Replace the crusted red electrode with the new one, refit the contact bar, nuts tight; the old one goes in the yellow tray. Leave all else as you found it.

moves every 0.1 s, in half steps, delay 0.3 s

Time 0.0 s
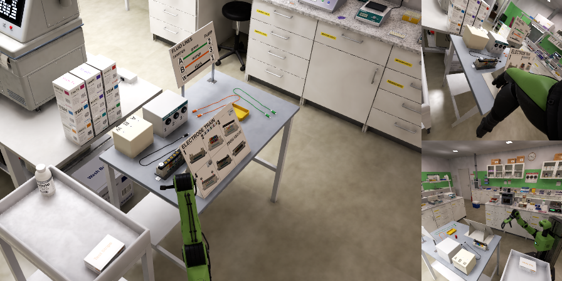C542 R480874571500600500497500600096t515488623i521606624m504606625r487607622e497882502

hold
R500498500
R500492500e500492500
R500484500e499486502
R500476500e499478502
R500470500e500470500
R500462500e499460497
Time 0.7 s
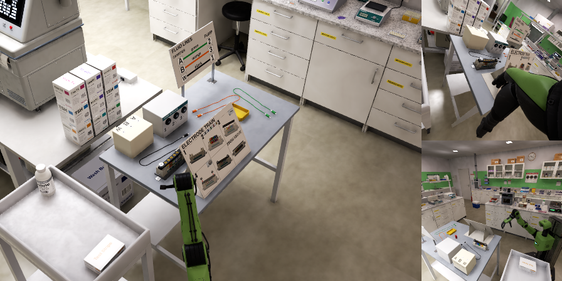C542 R480873571500600500497500600096t515488623i521606624m504606625r487607622e497881502

R500456500e500450491
R498448499e500440485
R498446499e499440482
R499450502e500448491
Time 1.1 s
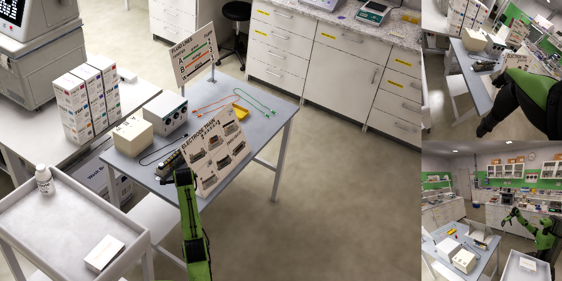C542 R480866571500600500498500600096t515488623i521606624m504606625r487607622e497874502

R499454502e499454497
R498454504e501454498
R499454502e501456498
R500454500e500458500
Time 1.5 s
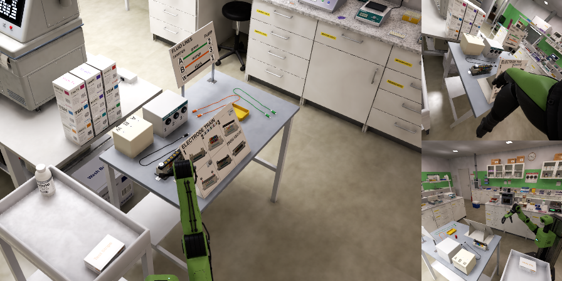C542 R480854570500600501498499600096t515488623i521606624m504606625r487607622e497859499

R499454502e500458500
R499454502e500456500
R499454502e500456500
R499454502e501456498
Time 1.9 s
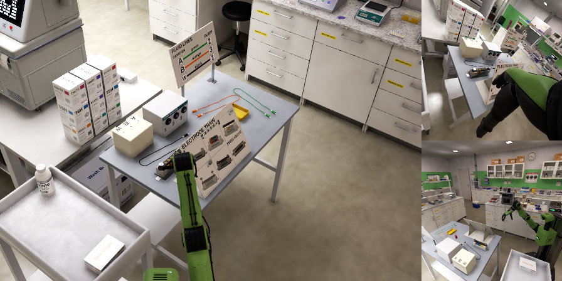C542 R480845570500600501498499600096t515488623i521606624m504606625r487607622e497852499

R499452502e501454498
R500452500e501454498
R500452500e501454498
R499454502e501454498
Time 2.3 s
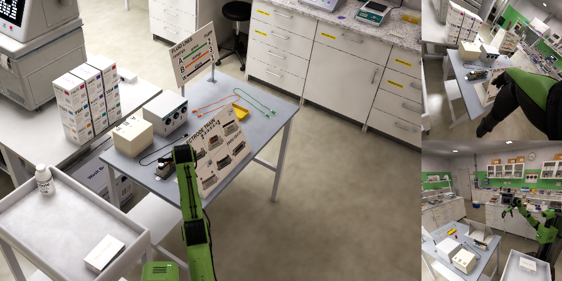C542 R480834571500600501498499600096t515488623i521606624m504606625r487607622e497839499

R499454502e501456498
R499454502e500456500
R499454502e500458500
R499454502e501456498
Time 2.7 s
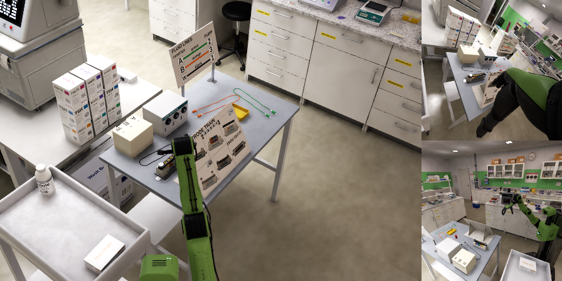C542 R480825570500600501498499600096t515488623i521606624m504606625r487607622e497831499

R499454502e500458500
R500454500e500456500
R500452500e499454497
R500454500e500456500
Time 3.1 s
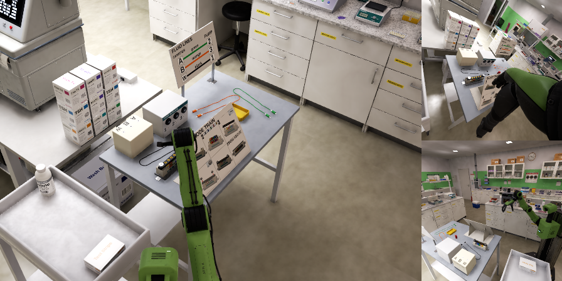C542 R480814571500600501498499600096t515488623i521606624m504606625r487607622e497819499

R499454502e501456498
R499454502e501456498
R500454500e500458500
R499460502e500466509
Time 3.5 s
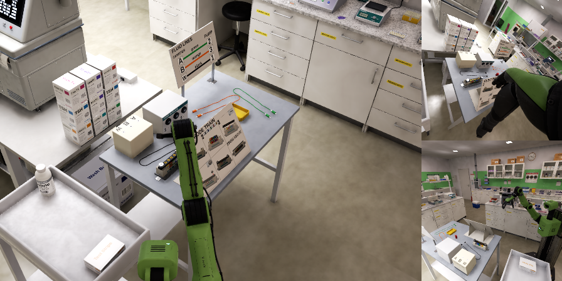C542 R480805570500600501498499600096t515488623i521606624m504606625r487607622e497812499

R499466502e500478520
R499474502e500484515
R500484500e500486504
R501490498e501492498
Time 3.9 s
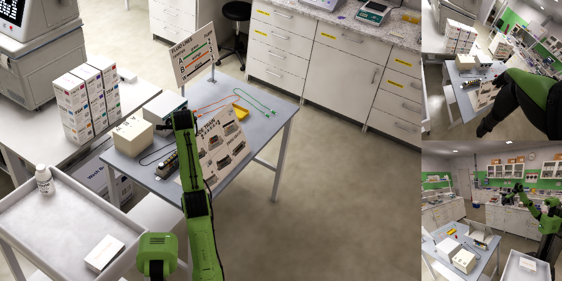C542 R480795571500600500498500600096t515488623i521606624m504606625r487607622e497802502

Re501496498
hold
hold
hold
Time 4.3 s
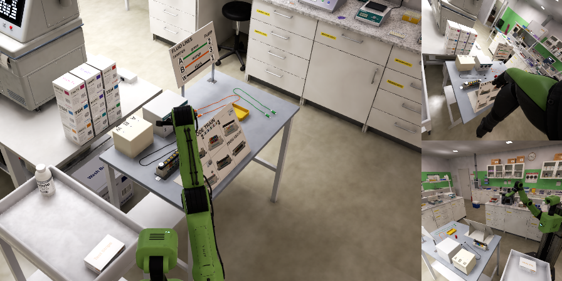C542 R480792571500600500497500600096t515488623i521606624m504606625r487607622e497800502

R499494497e500494500
R499486497e500486500
R498476499e500478500
R500470500e500470500
R500464500e501462498
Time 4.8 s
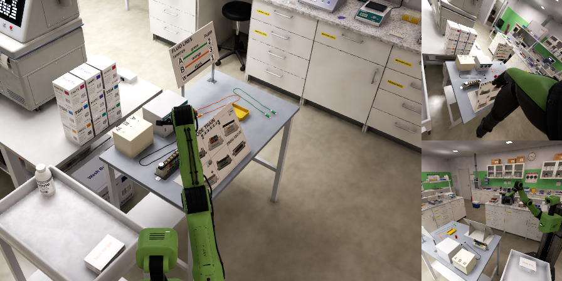C542 R480792571500600500497500600096t515488623i521606624m504606625r487607622e497799502

R500456500e500452491
R500450500e499442487
R500444500e500436480
R499448502e500444489
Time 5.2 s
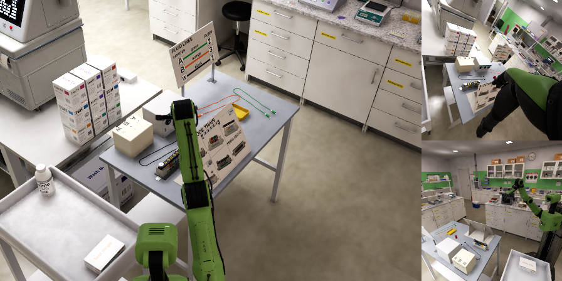C542 R480785571500600500497500600096t515488623i521606624m504606625r487607622e497793502

R499452502e500454496
R498456504e499458502
R499454502e501456498
R499454502e501456498
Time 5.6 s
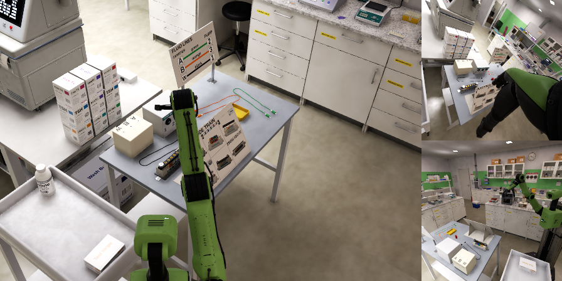C542 R481773570500600501498499600096t515488623i521606624m504606625r487607622e497780499

R498454499e500456500
R500454500e500456500
R499454502e501456498
R499454502e501456498
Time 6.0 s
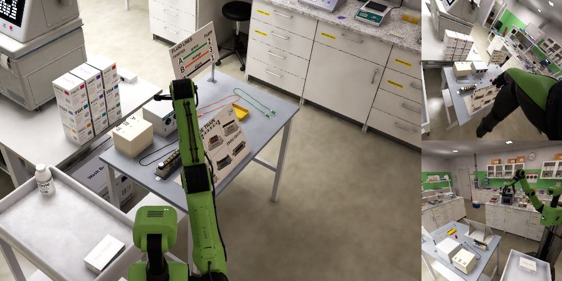C542 R480763571500600501498499600096t515488623i521606624m504606625r487607622e497770499

R499452502e501454498
R500452500e501454498
R500452500e501454498
R499452502e501456498
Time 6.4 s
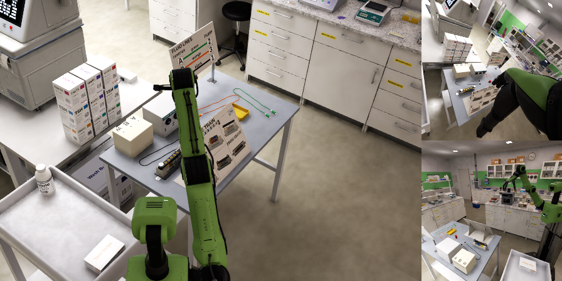C542 R480752571500600501498499600096t515488623i521606624m504606625r487607622e497758499

R499454502e501456498
R499454502e500456500
R499456502e500458500
R499452502e501456498
